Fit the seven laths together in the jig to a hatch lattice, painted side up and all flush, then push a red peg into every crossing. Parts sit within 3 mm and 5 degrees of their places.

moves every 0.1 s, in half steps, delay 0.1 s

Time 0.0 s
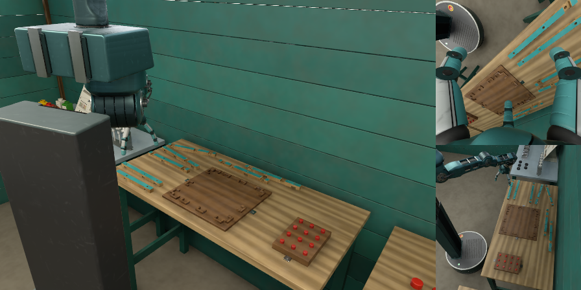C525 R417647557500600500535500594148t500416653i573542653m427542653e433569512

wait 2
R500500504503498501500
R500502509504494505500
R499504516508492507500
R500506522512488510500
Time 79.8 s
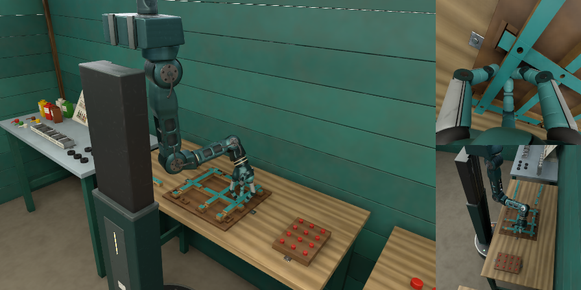C525 R530701544499600498421500561017t500473652i511506648m490506649e460646522

R500508500i500486496m505485494
Ri500486496m505485494
R500504500i500486497m505485494
Ri500486497m505485494
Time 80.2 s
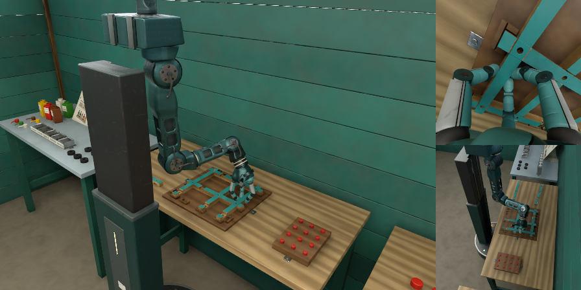C525 R530702544499600498421500561017t500474652i511506648m490506649e460646522

Ri500486497m505485494
Rt500521490i497494498m506492496
R502504499t500508497i500496499m501496498
R504504498t500499500i501500500m499500500
Rt500499500i501501500m499501500
R505504496t500499500i502501500m498501500
Rt500499500i503502501m497502501
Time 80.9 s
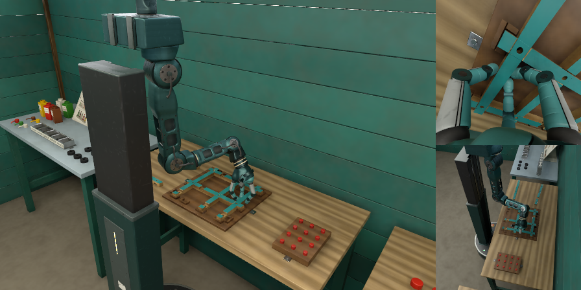C525 R530702544499600498421500561020t500471652i512507648m489506649e460646522

R506502495t500495500i508505501m492505501
Rt500493500i514508503m485509503
R505496497t500492500i516509503m483510502
R501480497i515509503m486508502
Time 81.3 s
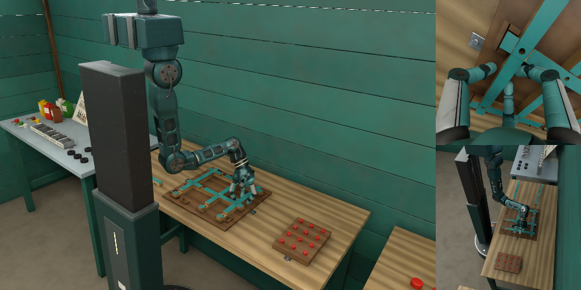C525 R531702544499600498421500561037t500466652i520511650m479512651e460646522

R502460499t500501500i513508503m496503501
R520446513t500504500i505503502m501499501
R540442532501504497500t500506500i497498500
R556454564501514497500
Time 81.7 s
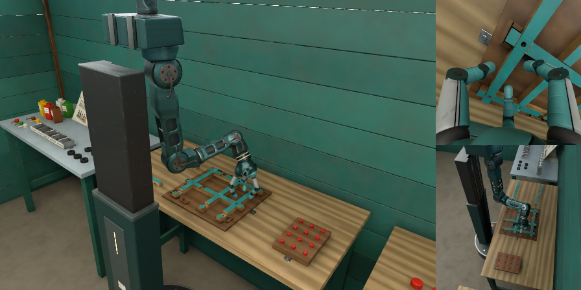C525 R534693545499600499421500562054t500466652i533519653m471517652e463645523

R561472593501524497500t500502500i495497499
R555486613503532496500
R540496623503534496500
R519500626503536496500
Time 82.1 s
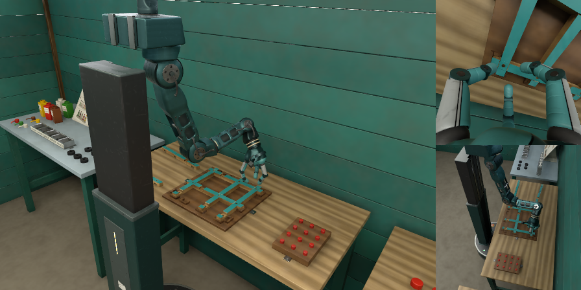C525 R545688565502600500434501575047t500469652i528516652m473516653e479641536

R501500626505536496500
R483500621506538495500
R470500617509538496500
R459498607510538497500
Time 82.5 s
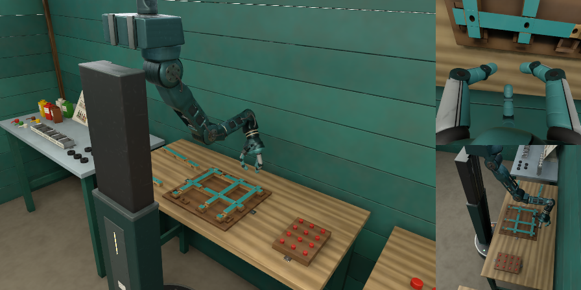C525 R545688592505600502457501590046t500469652i528516652m473516653e490630555

R449498601511540499500
R439498594511540499500
R432498589512540501500
R426498581512542503500
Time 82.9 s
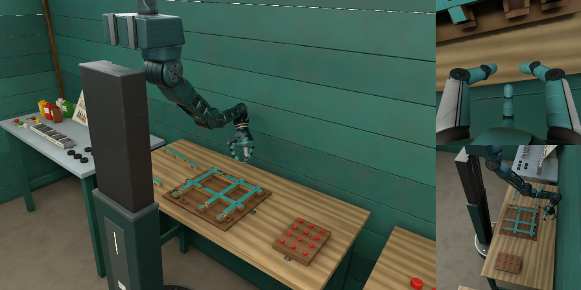C525 R533688613508599507484495599046t500469652i528516652m473516653e491620570

R420496574512546505500
R414496566510548506500
R412496561511548508500
R408498554512550510500
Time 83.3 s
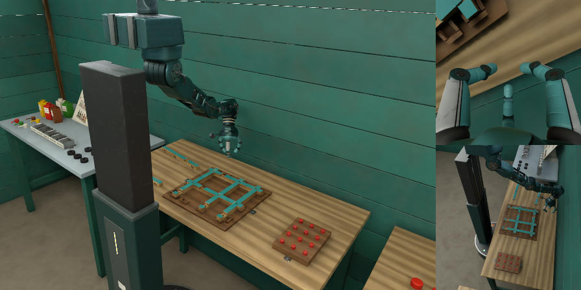C525 R513687630508599512522486597046t500469652i528516652m473516653e486610583

R407498547510554511500
R410500539508554512500
R411500532506554513500
R416502523504554513500
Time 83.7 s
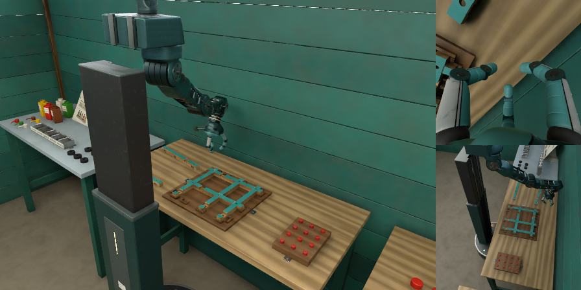C525 R496687638507599515554484583046t500469652i528516652m473516653e481610584

R420502519503556514500
R424502513500556513500
R428502508497556512500
R432502502496556511500
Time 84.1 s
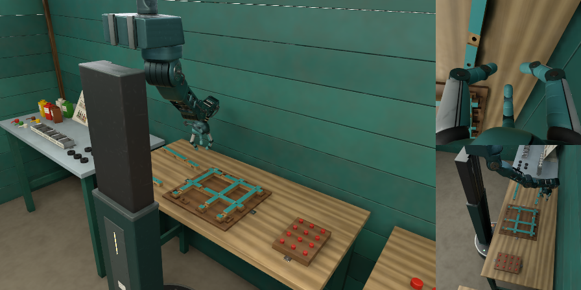C525 R479687642503599513584490554046t500469652i528516652m473516653e474615582

R433504499496556511500
R437504498494556510500
R439504494493558508500
R440512491491562504500
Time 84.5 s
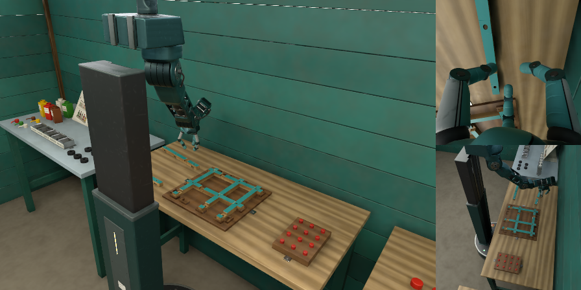C525 R465688642501600507599498516046t500469652i528516652m473516653e469622577

R442522490491560504500
R454538493493548503500
R472550493496534502500
R487538495498518501500
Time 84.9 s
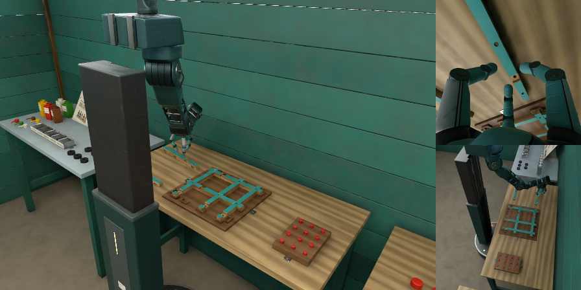C525 R454694640500600501597500477046t500469652i528516652m473516653e463628571

hold
hold
hold
R502518499500498500500t500502500i498499500m503498500
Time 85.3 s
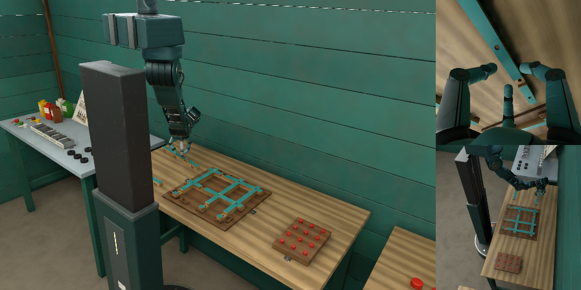C525 R453697639500600500596500472046t500469652i528516652m473516653e462629570

R502536499t500504500i496498500m505497500
R500536500t500504500
R501526502t500504500i496498500m505497500
Rt500504500i496498500m505497500
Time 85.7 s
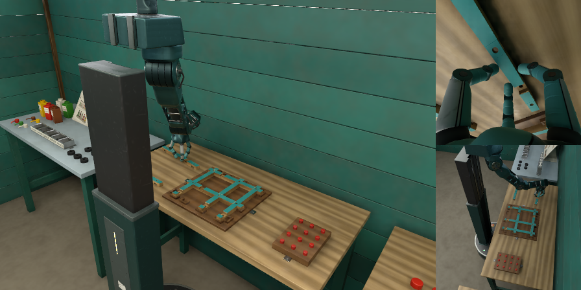C525 R453703639500600500596500473038t500473652i524514652m477513653e462628571

R502504499t500504500i496498500m505497500
Rt500504500i496498500m505497499
Rt500504500i501500500m501500499
Rt500504500
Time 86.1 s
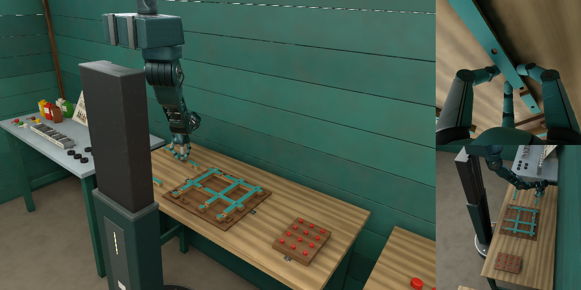C525 R453704639500600500596500473030t500477652i522513653m481511653e462628572

Rt500505500
Rt500505500
Rt500505500
Rt500505500m499501501
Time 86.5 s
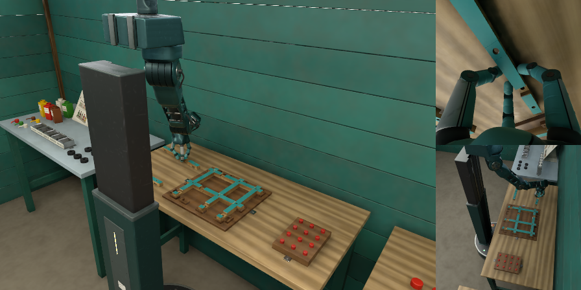C525 R453704639500600500596500473028t500481653i524514653m481511652e462628572

hold
Rt500508496i489494496m509495496
Rt500514491i479488489m519489489
Rt500513493i480489491m517490491
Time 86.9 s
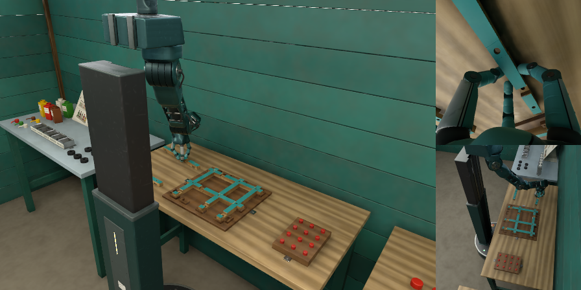C525 R453704639500600500596500473023t500485652i523513652m484509651e462628572

Rt500502500i494497498m500500501
Rt500495503i501501500m490506505
Rt500494503i502501500
Rt500495502i502501500m491505503
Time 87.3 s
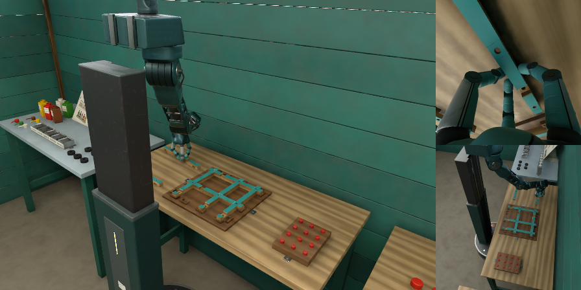C525 R453704639500600500596500473024t500486652i525514653m485509651e462628572

Rt500496501i502501500m494503501
Rt500492500i505503500m494504500
Rt500486499i507504500m492505500
Ri505503500m494503500
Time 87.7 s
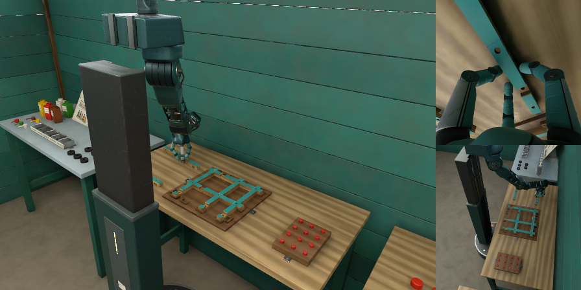C525 R453704639500600500596500473038t500478654i528516653m476514653e462628572

Rt500493499i501501500m498501500
R500498500i498499500
R500486500i497498500
R500472500i496498500
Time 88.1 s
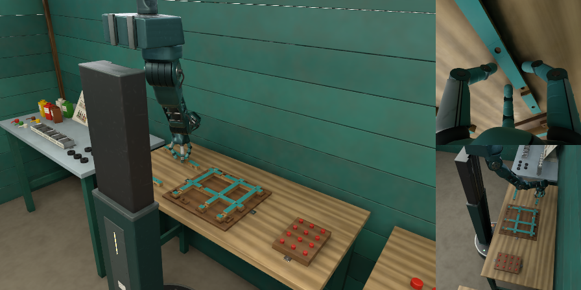C525 R453704639500600500596500473049t500469652i531518653m473516653e462628572

R500460500
R500458500
R500472500
hold
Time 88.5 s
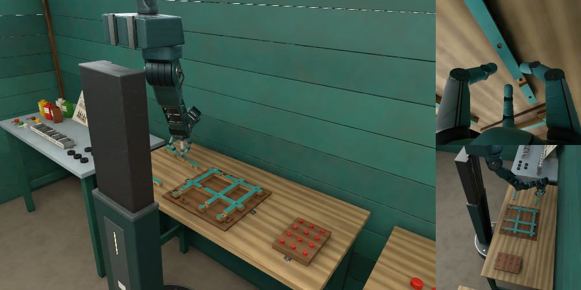C525 R453696640500600501596500473046t500469652i528516653m473516653e462629570

hold
hold
R504516503t500505500i495497500m505497500
R507530505497502499500
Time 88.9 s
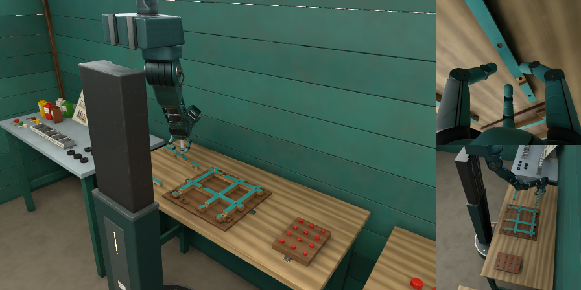C525 R453696640500600500596500473046t500469652i527516653m473516653e462629570

R504534505t500505500i495497500m505497500
R502530504t500505500i495497500m505497500
R500524500t500505500i495497500m505497500
R500516500t500505500i495497500m505497500
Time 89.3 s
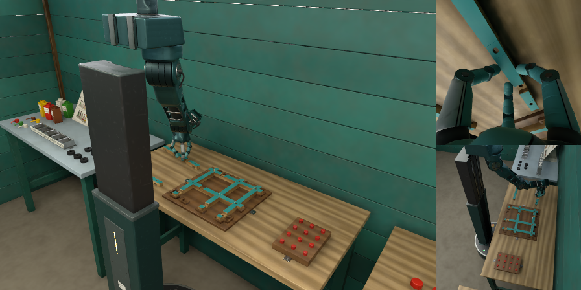C525 R454703640500600499596499472031t500476652i521512653m480512653e463626573

Rt500499500i499499499m506497499
Rt500499500m506497499
Rm506496499
hold
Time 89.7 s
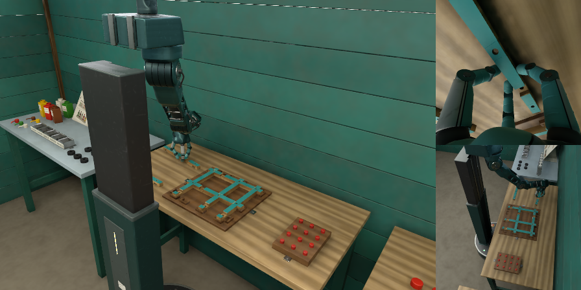C525 R454704640500600499596499472030t500476653i522513653m483510653e463626574

R500502500t500508497i488493495m510494494
Rt500516493i478487489m519489488
Rt500521489i471483482m526485481
Rt500516492
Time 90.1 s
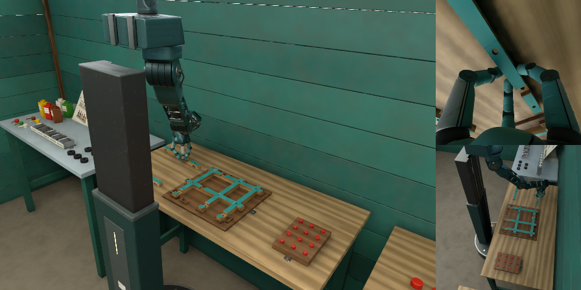C525 R454705640500600499596499472021t500484650i522513653m487507651e463626574

Rm522487485
Rt500509495m519489486
R500496500
R500478500t500507496
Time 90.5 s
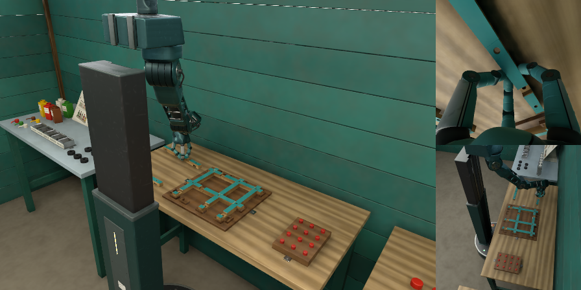C525 R454705640500600499596499472015t500490647i524514653m491505649e463626574

R500458500
R500448500
R501446497
R500444500
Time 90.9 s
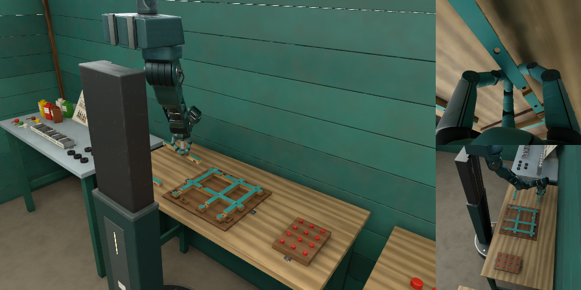C525 R454696640500600499596499472015t500490647i524514653m491505649e462628571

R501444502
R500464500
hold
hold
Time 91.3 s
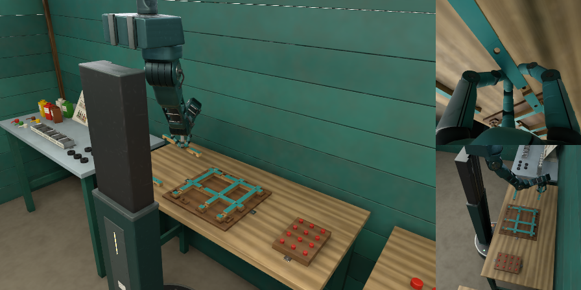C525 R454687640500600499596499472015t500490647i524514653m491505649e462629570

hold
R501498502 B499500500
B492500501
B480500501
B466500502
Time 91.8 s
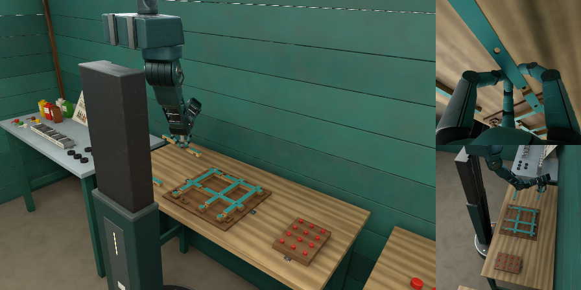C525 R453687640500600499596500472015t500490647i524514653m491505649e462629570

B454500502
B444500503
B439500503
R498498496502500499500 B438500504
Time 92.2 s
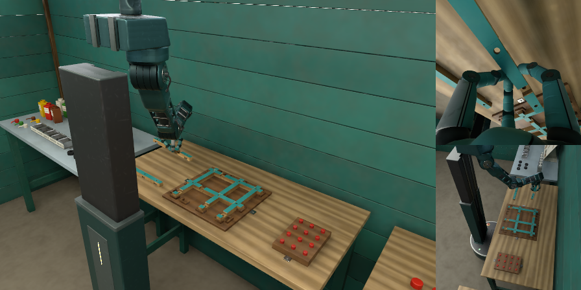C525 R441687626500600499596500473015t500490647i524514653m491505649e450629556

B440500504
B446500504
B456500503
B468500502
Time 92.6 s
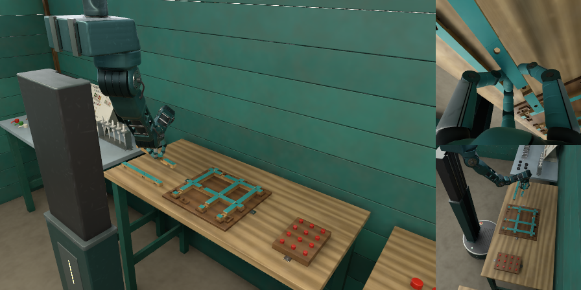C525 R422686603501600500597499474015t500490647i524514653m491505649e431629532

B483500501
hold
hold
hold
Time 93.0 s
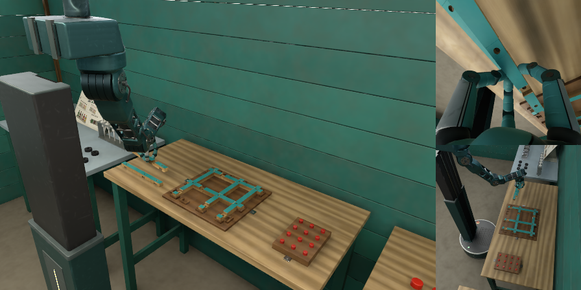C525 R418686598501600500597499474015t500490647i524514653m491505649e428629529

hold
hold
hold
hold
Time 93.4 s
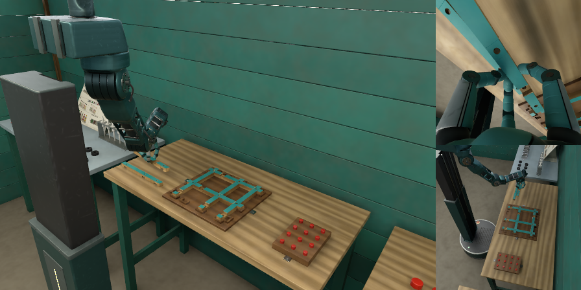C525 R418687599501600499597499474015t500490647i524514653m491505649e428629529

hold
hold
hold
R508498507503484501500
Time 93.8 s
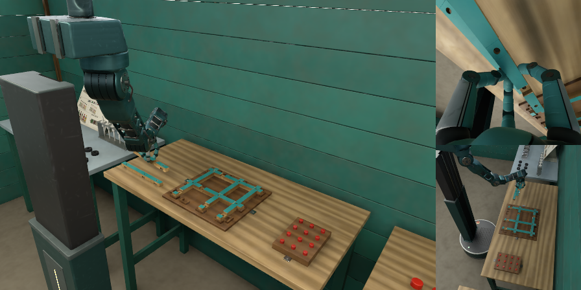C525 R418687599501600499597499474015t500490647i524514653m491505649e428629529

R519498515507466501500
R530498521510454502500
R536500523512446501500
R540498518513442500500
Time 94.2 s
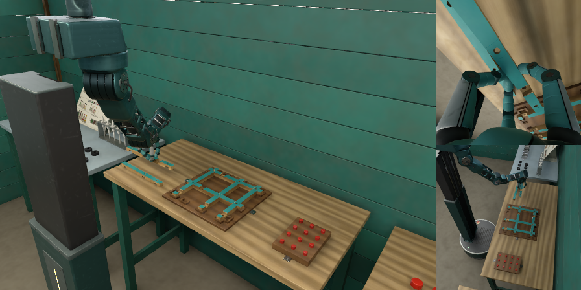C525 R421687601500600504600501495015t500490647i524514653m491505649e430625533

R541498511514440497500
R543496506513440496500
R544494503513440494500
R547494501512440492500
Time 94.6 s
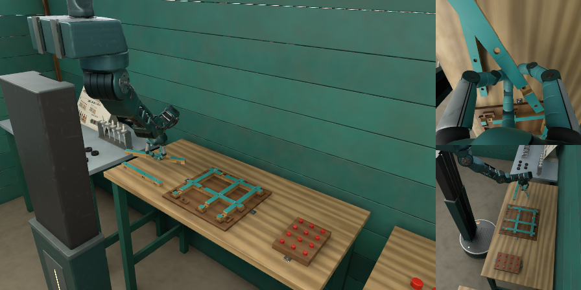C525 R430687605497599513593498537015t500490647i524514653m491505649e435618540

R548496499510438488500
R552496497507438488500
R555496493505438487500
R556494491503438488500
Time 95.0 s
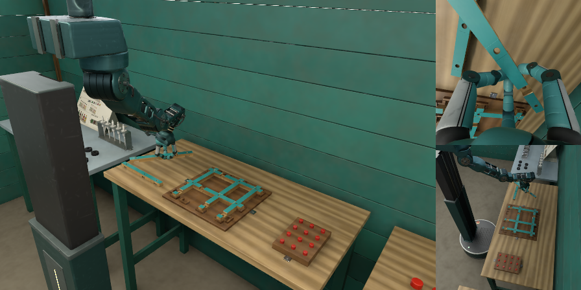C525 R442686605497598520563487577015t500490647i524514653m491505649e440611545

R558496487500438487500
R562496485500440487500
R565496482498438487500
R564500476496438487500
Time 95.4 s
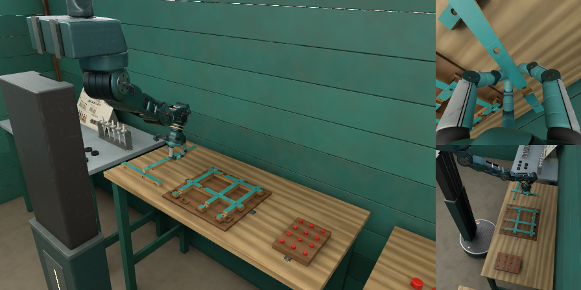C525 R453685602497598519527482595015t500490647i524514653m491505649e442608546

R564500471494440487500
R561502466495444489500
R559502460494444492500
R557504452494446492500
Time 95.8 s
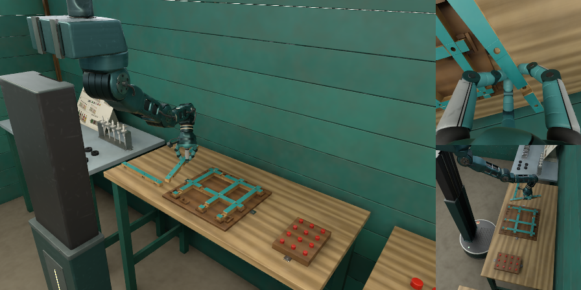C525 R467685596497599515482485597015t500490647i524514653m491505649e445610544

R554504447495448494500
R548506439493448495500
R543506432493448495500
R536508423494450496500
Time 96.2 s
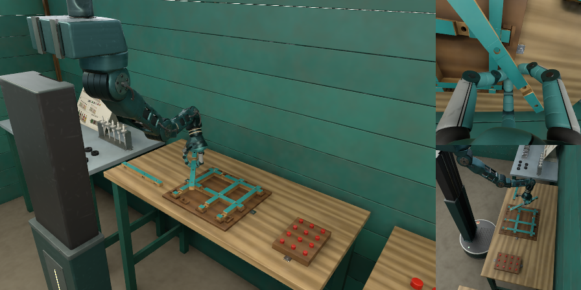C525 R479686585496600509446490583015t500490647i524514653m491505649e446621534

R531508412496450497500
R523508400496448495500
R511506390496446495500
R499508383498442496500
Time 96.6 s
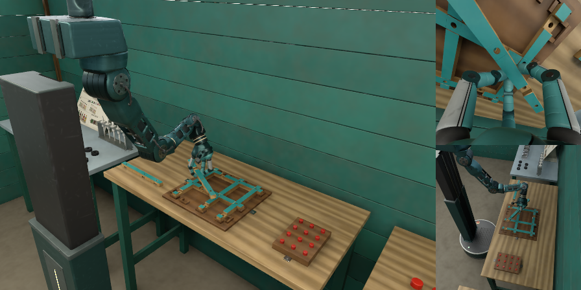C525 R485687566497600504419495558015t500490647i524514653m491505649e443634516

R491510382498444496500
R488526406498456496500
R490540443498472496500
R493534477
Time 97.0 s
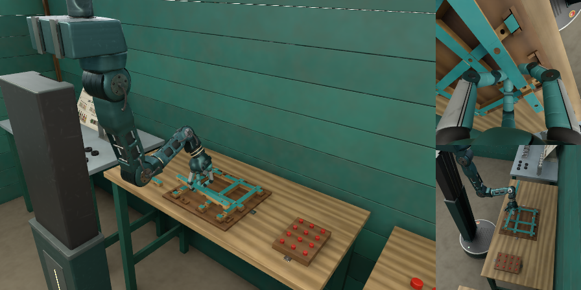C525 R484690543498600502403497523015t500490647i524514653m491505649e432644492

R497514495
R501502502500500500500
hold
hold
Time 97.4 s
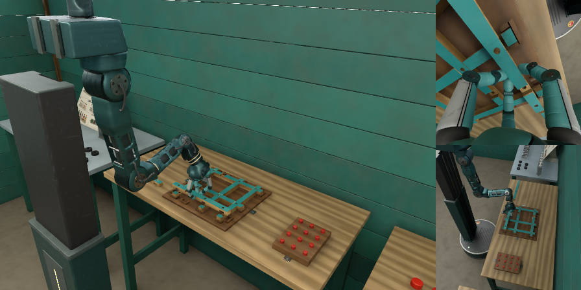C525 R484695540498600501402498518015t500490647i524514653m491505649e430645488

R499504498
R500508500
R500512500
R500512500
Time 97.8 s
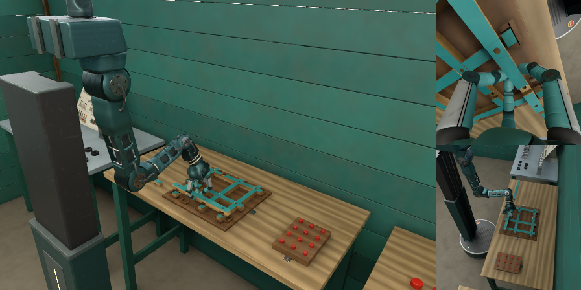C525 R484696540498600501402498518015t500490647i524514653m491505649e430645488

R499512498
R499510498
R500510500
R500512500
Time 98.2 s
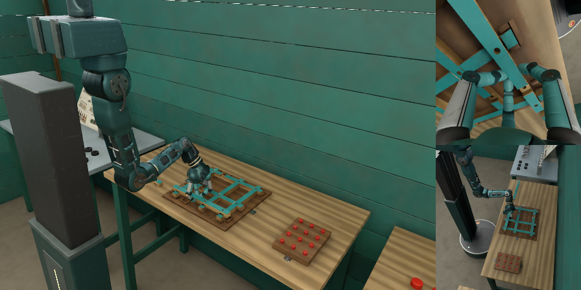C525 R483698540498600501402498518015t500490647i524514653m491505649e430645488

R501512502
R500512500
R500510500
R500510500
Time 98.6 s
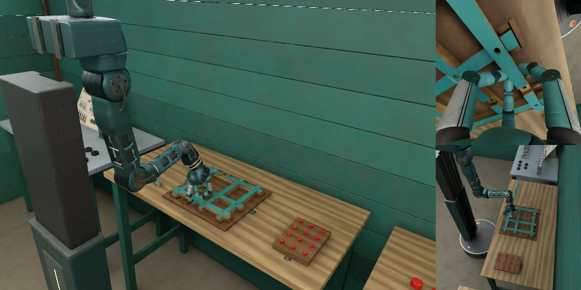C525 R484701540498600501402498518015t500490647i524514653m491505649e430645488

R500508500
hold
R500506500
hold
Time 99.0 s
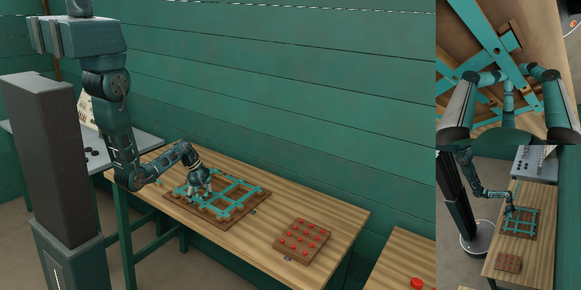C525 R484702540498600501402498518015t500490647i524514653m491505649e430645488

hold
R499506498i470482483m517490488
R498506496t500499500i478487489m508495494
R496506495t500487504i493496496m492504501
R495506494t500480506i502501500m482510504
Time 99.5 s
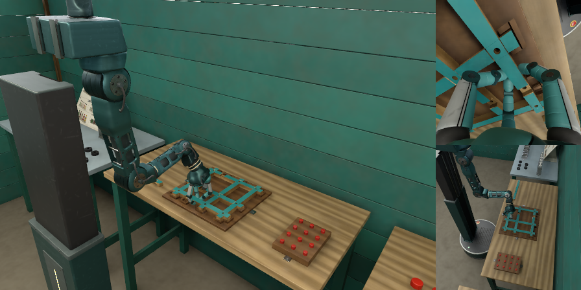C525 R484702540498600502402498518016t500489647i524514653m491505649e430645488

R495506494t500479505i503502500m480511504
R496504495t500484503i505503501m482510504
Rt500491501i505503500m492504501
R499498498i505503500m499501500
